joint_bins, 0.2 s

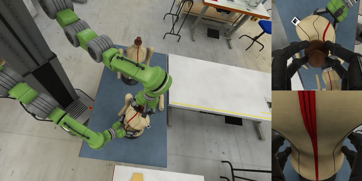R joints -9 35 17 20 94 -66 10, 689 101 206, 33 87 -36, 94 -35 0, 115, tips 18 -67 147, 18 64 147, -18 61 147, -18 -64 147. L joints -7 65 24 24 62 -150 89, 695 120 442, 1 0 -100, -94 -35 -1, 28, tips 19 22 146, 18 -22 145, -18 -23 145, -18 23 145. Torso joints 833. Base. Camera 732 -142 1049, -17 46 -87, 79 59 15

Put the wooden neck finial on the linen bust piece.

128 130 125 127 129 128 126 202 128 128 128 128 128 128 128 128 128 128 128 128 128 130 128 123 125 131 45 26 128 128 128 128 128 128 128 127 128 128 128 128 130 128 128 128
